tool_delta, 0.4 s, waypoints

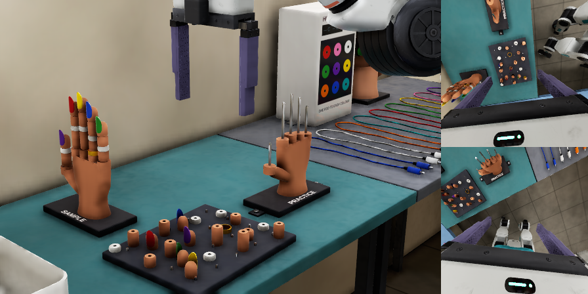R 327 204 1139, 0 100 0, 97 0 23, 128. L -11 288 1074, 1 100 -1, 73 -1 -69, 128. Camera 553, 0 32 95, 100 0 0

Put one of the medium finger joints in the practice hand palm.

R500500500500500500500 L495477517501500478500
